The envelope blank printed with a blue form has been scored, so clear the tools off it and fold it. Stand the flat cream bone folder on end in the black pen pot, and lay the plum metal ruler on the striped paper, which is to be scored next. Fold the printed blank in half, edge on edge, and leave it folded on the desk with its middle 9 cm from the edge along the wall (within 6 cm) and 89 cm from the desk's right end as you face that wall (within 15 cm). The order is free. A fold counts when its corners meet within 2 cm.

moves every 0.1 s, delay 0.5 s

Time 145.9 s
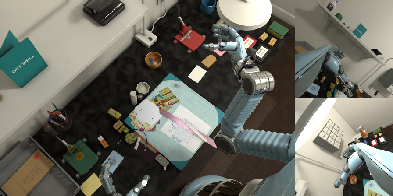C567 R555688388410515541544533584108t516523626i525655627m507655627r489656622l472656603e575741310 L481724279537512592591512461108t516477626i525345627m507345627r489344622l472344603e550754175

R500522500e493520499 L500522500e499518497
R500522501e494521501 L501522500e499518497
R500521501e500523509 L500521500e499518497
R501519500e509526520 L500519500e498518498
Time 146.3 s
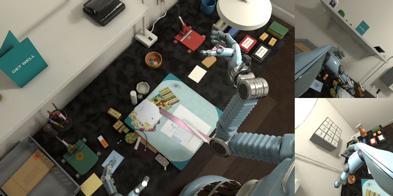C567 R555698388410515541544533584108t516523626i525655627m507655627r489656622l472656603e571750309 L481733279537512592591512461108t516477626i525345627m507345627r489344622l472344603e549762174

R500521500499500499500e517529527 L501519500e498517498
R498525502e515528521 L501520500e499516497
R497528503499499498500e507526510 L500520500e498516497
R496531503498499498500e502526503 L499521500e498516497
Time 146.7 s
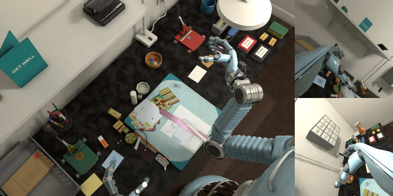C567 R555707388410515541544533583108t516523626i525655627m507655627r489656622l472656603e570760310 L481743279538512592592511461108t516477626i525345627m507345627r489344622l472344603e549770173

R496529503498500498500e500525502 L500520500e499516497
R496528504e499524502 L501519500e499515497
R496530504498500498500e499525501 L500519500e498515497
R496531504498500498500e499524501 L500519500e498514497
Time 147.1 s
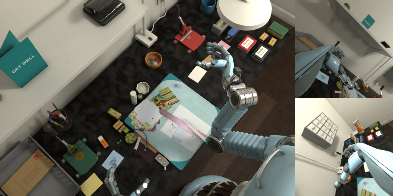C567 R555718389411516542545533583108t516523626i525655627m507655627r489656622l472656603e575773318 L481752279538512592591511461108t516477626i525345627m507345627r489344622l472344603e548778171

R496529504498500498500e499524501 L501518500e498514496
R496528503498500498500e498523502 L501517500e498513496
R497523503e496521506 L500514500e497513497
R498516502499500499500e495515507 L500509500500500501500e497511497
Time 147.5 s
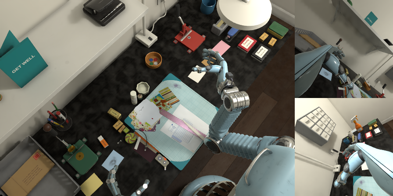C567 R553731390411520541545534582108t516523626i525655627m507655627r489656622l472656603e575784319 L481761279537512592592511461108t516477626i525345627m507345627r489344622l472344603e548785170

R499501502500500500500 L499507502499500499500e501500501
L498514502
hold
hold
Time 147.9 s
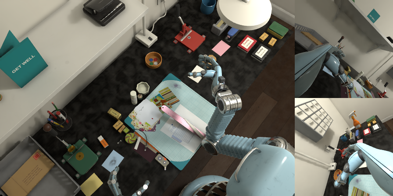C567 R551744391412524540547535581108t516523626i525655627m507655627r489656622l472656603e575793320 L481769279538512592592511461108t516477626i525345627m507345627r489344622l472344603e547790168

hold
hold
R499501500
hold
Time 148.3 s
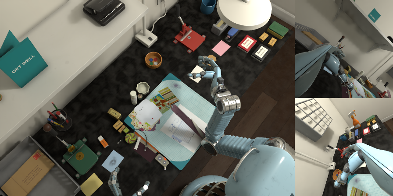C567 R551744391412524540547535581108t516523626i525655627m507655627r489656622l472656603e575793320 L481769279538512592592511461108t516477626i525345627m506345627r489344622l472344603e547790169

R500500501
R500499501 L499499500e498496497
R499498501 L499498501e497495496
R499498500 L500498501e498495497
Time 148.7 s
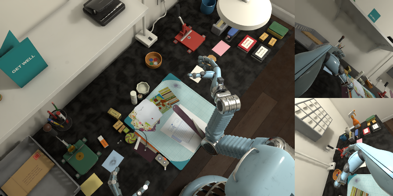C567 R551744391412524540547535581108t516523626i525655627m507655627r489656622l472656603e575793319 L481769279538512592592511461108t516477626i525345627m506345627r489344622l472344603e547790169

R500497500 L500497500e499496498
R501496500 L500496499e499495498
R500496500 L500496500e499495498
R500496500 L500496500e499495498
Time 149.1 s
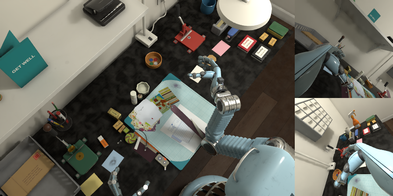C567 R551744392412524541547535581108t516523626i525655627m507655627r489656622l472656603e575792319 L481768279538512592591511461108t516477626i525345627m506345627r489344622l472344603e546789168

R500496500 L500496500e499495498
R500496500 L500496500e499494498
R501496500 L501495500e499494498
R501496500 L501495500e499495498
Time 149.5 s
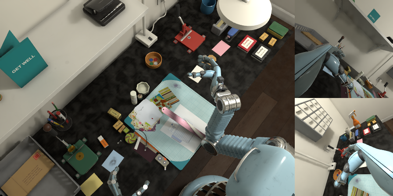C567 R551742392412524541547535581108t516523626i525655627m507655627r489656622l472656603e575790319 L481767278538512592592511461108t516477626i525345627m506345627r489344622l472344603e546786167

R500495500 L500496500e499495499
R500495500 L500495500e499494499
R500495499 L500495500e499494499
R500496500 L500496500e499495499
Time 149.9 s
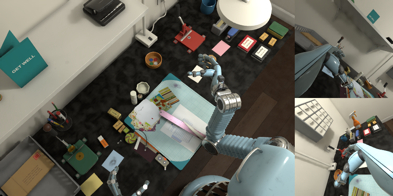C567 R551740392412524541547535581108t516523626i525655627m507655627r489656622l472656603e575788319 L481765279538512592591511461108t516477626i525345627m506345627r489344622l472344603e545784166

R500496500 L500496500e499496499
R500497500 L500496500e499496499
R500497500e505498504 L501497500e499496499
R500497500e510499509 L500498500e499496499
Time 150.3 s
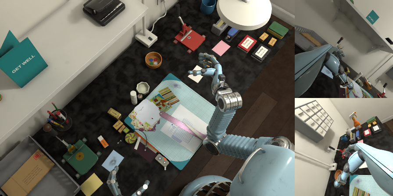C567 R551738392412524541547535581108t516523626i525655627m507655627r489656622l472656603e576786318 L481763279538512592591511461108t516477626i525345627m506345627r489344622l472344603e544781166

R501498500e509499509 L500498500e499497499
R501498500e505499504 L500497500e499497499
Le499498499
hold
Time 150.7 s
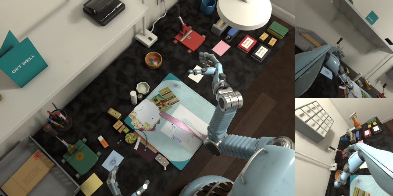C567 R551737392412524540547535581108t516523626i525655627m507655627r489656622l472656603e577784318 L481761279538512592591511461108t516477626i525345627m506345627r489344622l472344603e544779165

hold
hold
hold
hold
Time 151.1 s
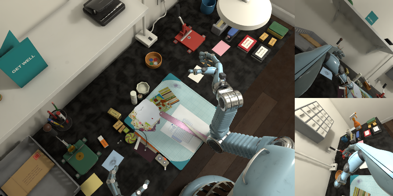C567 R551736392412524541547535581108t516523626i525655627m507655627r489656622l472656603e579784321 L481760279538512592592511461108t516477626i525345627m506345627r489344622l472344603e543778165

Lr499514504l500504503
Lr499553499l502530515
Li501500500r501581473l507575505
Lr501570450l508586470
Lr502535459l505556445
Lr501510476l501517460
Ll500501482
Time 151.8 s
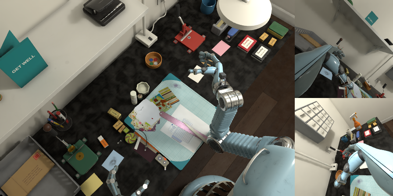C567 R551736392412524541547535581108t516523626i525655627m507655627r489656622l472656603e579784321 L481760279538512592592511461108t516477626i525345627m506345627r488354625l472348606e543778165

Lt500501499r501500496l501499495
Lt500500499r501500498l501500497
R500498500501499500500t500507501i500490500m500491500r500491500l500495503 L501500501500500502500t500493501i500510500m500509500
R498493501504496499500t500509502i500488500m500488500r500488500l500491503 L503500504499501505500t500491502i500512500m500512500l501500499
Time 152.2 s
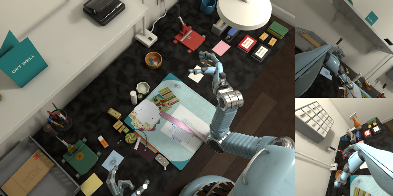C567 R551736392412524541547535581108t516523626i525655627m507655627r489656622l472656603e579784321 L481760279538512592592511461108t516478627i526345627m506345627r489435578l479440573e543778165

R496488502507493498500t500511500i500488500m500488500r500488500l500489502e508500509 L506500508499503509500t500489500i500512500m500512500
R495483503509490498500t500511500i500488500m500488500r500488500l500488500e516500518 L507500511499505513500t500488500i500512500m500512500
R494480504511489498500t500511500i500488500m500488500r500488500l500489499e524499524 L508501512498505515500t500490500i500512500m500512500
R493479504512488497500i500488500m500488500r500488500l500489499e525498524 L508501513497504515500i500512500m500512500
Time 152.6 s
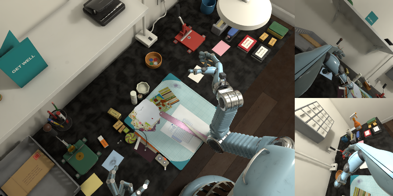C567 R551736392412524540546535581108t516523626i525655627m507655627r489655622l472656603e579784321 L481760279538512592591511461108t516475626i526345627m506345627r491436572l479439564e543778165

R493478504513487497500i500488500m500488500r500488500l500489500e522497521 L509501513497505516500t500496498i500512500m500512500e462469495
R493478503513487498500t500505499i500488500m500488500r500488500l500489500e522497519 L509501513498505517500t500495498i500512500m500512500e462469498
R493480502512488497500t500507500i500495500m500495500r500495500l500495500e520497516 L509501512498505516500t500493500i500512500m500512500e472480504
R495482502512488497500t500511500i500496500m500495500r500496500l500496500 L510500513498506516500t500488500i500512500m500512500e478489507
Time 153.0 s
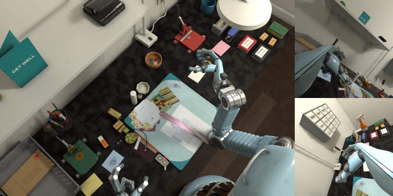C567 R549729392408522532537524590084t516537628i525637627m506638627r489638622l472639607e586784328 L484761282540520590586525456082t516462628i526363627m506362627r491437572l479439563e532769160

R495483500513487498500t500511500 L510500513498506516500t500488500i500505500m500505500e480492509
R495486499513487498500t500511499m500498500 L509500513497505516500t500488499i500504500m500505500e482493509
R496488497512488498500t500501500i500497500m500498500 L510500513497505516500t500488499
R497490496512488498500t500501500i500499500m501500500 L510501513498505516500t500499500m500501500
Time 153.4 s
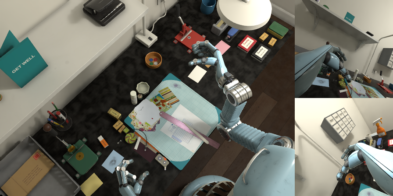C567 R545720393404522518519504598062t516543628i525621627m506622627r489623622l472625606e595782336 L488762288539533586574544450060t516456628i526379627m506378627r491437572l479439563e518758160

R497492495513488498500t500503500i500498500m500499500 L509501513498505516500t500496500i499504499m500504499r499500497l501500498
R498495494513488497500t500502500i500501500m500501500 L510500513497505516500t500499500i500501500m501500500r499500500l501500500
R498496492512488497500i500499500m499500500 L510500513497505517500t500494500i500502500m500503500r500500498l501500499
R498498491512488498500t500501500i500502500 L510501513498506517500t500490499i500505500m500505499r500500496l501500497
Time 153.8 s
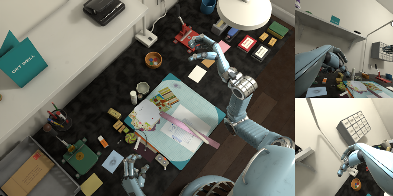C567 R542713392403525503499485599046t516557628i525619627m506619627r489620622l472623606e603782341 L492763294536545582556559442037t516441627i526388627m506387627r491437572l479439563e510756164

R499501490512487498500 L510501513498506516500t500501500i500499500m500499500r500500501l501500500
R499503489512487498500 L510501513498505516500t500500499i500497500
R500504489512488498500 L511501513498505516500l500500502
R500506489512488497500 L510501512497505516500
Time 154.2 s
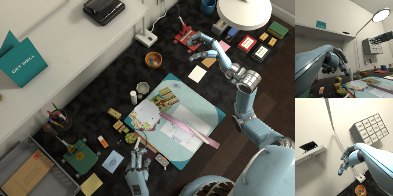C567 R541710389405530490480467592044t516558628i525618627m507619627r489620622l472623606e613781343 L496764300529556577535569437030t516437627i525390627m507390627r490437571l479439562e504754169

R501506491510490498500 L508500510497504513500
R501503495505495499500 L505499505499503507500l501500500
hold
hold
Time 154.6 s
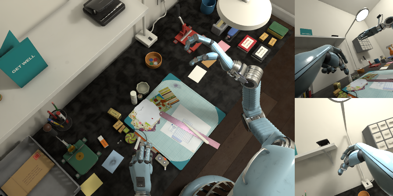C567 R540711384410537478461451578044t516558628i525619627m506619627r489620622l472623606e623781343 L500765306520565574511573433028t516434627i525390627m507389627r491437571l480439562e497753175

R500500500 L500500500
R500502498502498500500 L502500502500501502500
R500507493507493499500 L506501507499503509500
R501511489511489497500 L509501512498504515500
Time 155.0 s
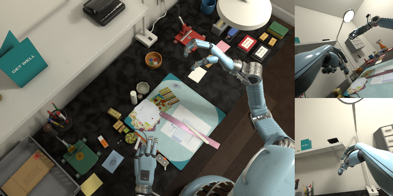C567 R540713381414543473451444567044t516559628i525619627m506619627r489620622l472623606e628780343 L503765309513569571496572431027t516433626i525389627m507389627r491437572l479439563e494750178

R501514488512487497500 L510501513498505516500
R501516487512487497500 L509501510498504513500
R502518486512488497500 L507501507498503510500
R502519485512488497500 L505500505499502507500
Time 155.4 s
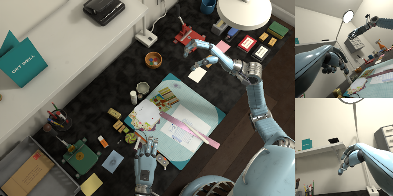C567 R540714380415544471449442564044t516559628i525619627m506619627r489620622l472623606e629780342 L503766310511570571492572431027t516433626i525389627m507389627r491437572l479439563e493750179

R502520486512487497500
R503521486512487497500
R504522486512487497500
R504524487512487497500
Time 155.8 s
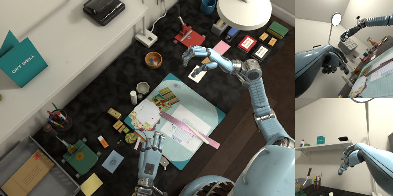C567 R541721374423554465436435541044t516559628i525619627m506619627r489620622l472623606e633780341 L507766315500573569473566430027t516433626i525389627m507389627r491437572l479439563e488747185

R504525487512487497500
R504525487513488497500
R505526488513488496500
R506527488512487496500
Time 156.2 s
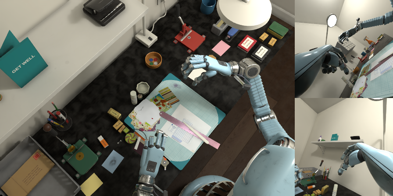C567 R542731367433564462428433515044t516559628i525619627m506619627r489620622l472623606e633781341 L508766316498573568469564430027t516433626i525389627m507389627r491437572l479439563e488747186

R506528488512487496500
R506529489512488497500
R506530489512488497500
R507529488512488496500
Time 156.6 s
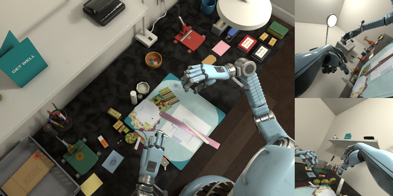C567 R544743361443574464425435488044t516559628i525619627m506619627r489620622l472623606e632781341 L508766316498573568469564430027t516433626i525389627m507389627r491437572l479439563e488747186

R507528489512488496500
R506524490511489497500
R504518493508492498500
R503512495505495499500
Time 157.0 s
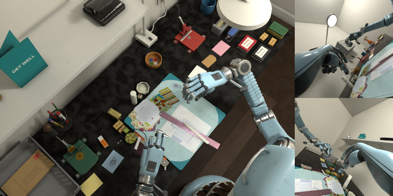C567 R547757356453583469427444462044t516559628i525619627m506619627r489620622l472623606e633781341 L508766316498573568469564430027t516433626i525389627m507389627r491437572l479439563e488747186

R502505498502498499500
hold
hold
R489504499500503501500 L510504496501501500500
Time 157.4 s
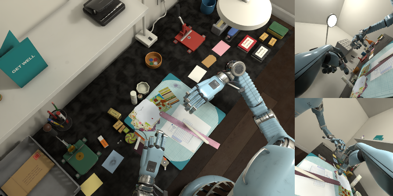C567 R551769352462589476433456441044t516559628i525619627m506619627r489620622l472623606e633780341 L508766316498573568469564430027t516433626i525389627m507389627r491437572l479439563e488747186

R478510499500506503500 L521509493502501501500
R468516499500509505500 L531513490504501502500
R460520499499512506500 L539516487505501502500
R457522499499513506500 L542518486506501502500
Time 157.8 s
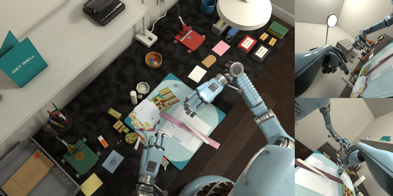C567 R551771351463590478434458438044t516559628i525619627m506619627r489620622l472623606e633780341 L508766316498573568469564430027t516433626i525389627m507389627r491437572l479439563e488747186

R458521499500512506500 L543519486506502502500
R465519499501511505500 L543519485505502502500
R473517499501509504500 L543519485505502501500
R483515499500505503500 L542518486505502501500
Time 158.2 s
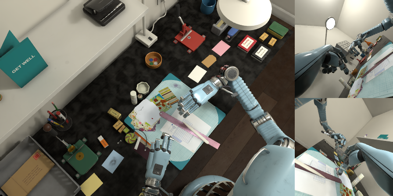C567 R540776351457588482430454445044t516559628i525619627m506619627r489620622l472623606e628786335 L518771312497570571467567433027t516433626i525389627m507389627r491437572l479439563e497759181

R489514499 L538517488504502502500
R493514498 L529514491503502501500
R496513498 L519509494502502500500
R498508499 L510505497
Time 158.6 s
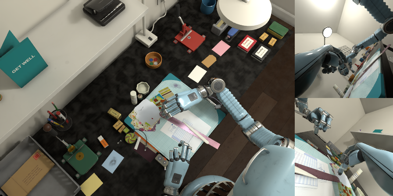C567 R522785352448585489425449458044t516559628i525619627m506619627r489620622l472623606e620792327 L537779305496563577464571440027t516433626i525389627m507389627r491437572l479439563e512771175

hold
L500500500
R500501500
Rt500500499
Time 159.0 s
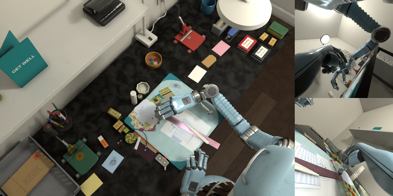C567 R517792351446584490425447460044t516559628i525619627m506619627r489620622l472623606e618793324 L552786301496558581461574445027t516433626i525389627m507389627r491437572l479439563e522776172

hold
hold
R500501500t500498500
hold
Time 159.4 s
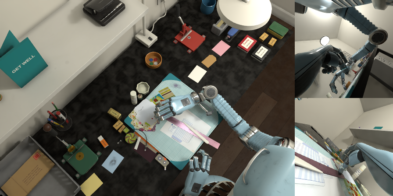C567 R517793351446584491425447460043t516559628i525619627m506619627r489620622l472623606e618793324 L554786300497558582461574446027t516433626i525389627m507389627r491437572l479439563e522776172

Rt500497500
R501501500t500497500
R505502500
R510502501t499496500
R513502502
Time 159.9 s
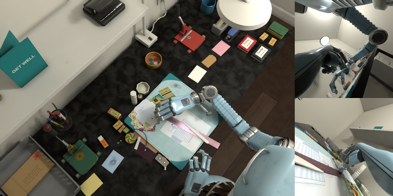C567 R517793351446584491425447460042t516560627i525619627m506619627r489620622l472623606e618793324 L554786300497558582461574446027t516433626i525389627m507389627r491437572l479439563e522776172

R513502502t500496500
R513502502
R512502501t501496500
R508502500
hold
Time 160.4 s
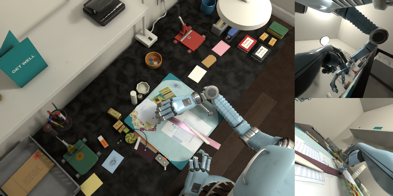C567 R520793351446584491425447459043t516560627i525619627m506619627r489620622l472623606e621793324 L554786300497558582461574446027t516433626i525389627m507389627r491437572l479439563e522776172

hold
hold
Rt501496500 L506508505503500500500
L514518510505500500500
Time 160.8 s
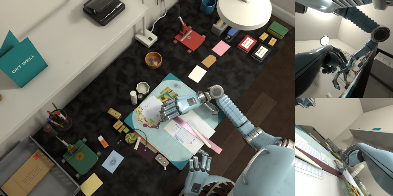C567 R525793352446584491425447460043t515559627i525619627m506619627r489620622l472623606e624793323 L554786300497558582461574446027t516433626i525389627m507389627r491437572l479439563e522776172

R500503501 L521525514507500500500
L524527516508501499500
L522521517506501499500
L518513517503501500500
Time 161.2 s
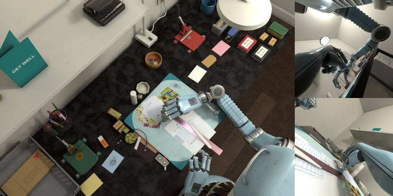C567 R525793352446584491425447459044t516559627i525619627m506619627r489620622l472623606e624793323 L555788301497556583461576447027t516433626i525389627m507389627r491437572l479439563e523777173

L515506518501500500500
L513502517500500500500t500498502i500503500m500503500
Rt501497500 L510502513t500499500i500501500m500501500r500500499
L506502509t500495499i500504500m500504500r500500497l501500498
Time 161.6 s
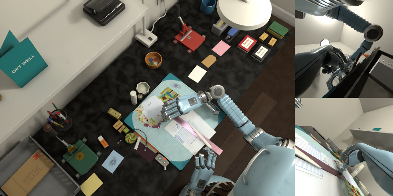C567 R525793352446584491425447459044t516559627i525619627m506619627r489620622l472623606e624793323 L564798308498547589462581456027t516433626i525389627m507389627r491437572l479439563e532788182

L501503503t500499501i500500501m500501500r499500500l501500500
L496503498t500496500i500502500m500502500r500500499l501500499
L492502494t499502502i500499500m500499500r500500501l500500501
L489500493
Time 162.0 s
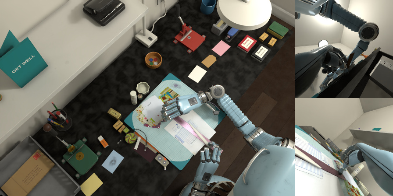C567 R525793352446584491425447459044t516559627i525619627m506619627r489620622l472623606e624793323 L570800315498545589461582458024t516431627i525391627m507391627r491437572l479439563e536793190

L488500494t500502501
R500503500 L489500495
L493500497i500501500
hold
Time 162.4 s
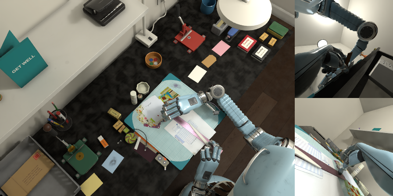C567 R525793352446584491425447459044t516559627i525619627m506619627r489620622l472623606e624793323 L569801315499545589461582458019t516428628i525392627m507392627r491437571l479439562e536792190

hold
Rt500497500
hold
hold
